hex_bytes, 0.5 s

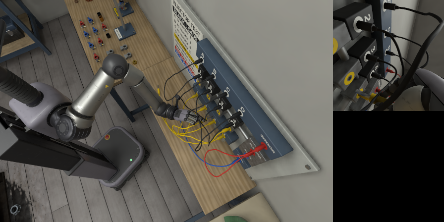R 82 768 271, 89 27 -36, 16 -94 -30, 3, tips 14 28 104, 15 49 106, 6 38 53, -8 36 47. Base. Camera 1819, -8 92 38, 100 8 0

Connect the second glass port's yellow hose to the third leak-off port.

81D8387FB800800800FFF7F47B381A7F184F81A80080080080080080E800800800
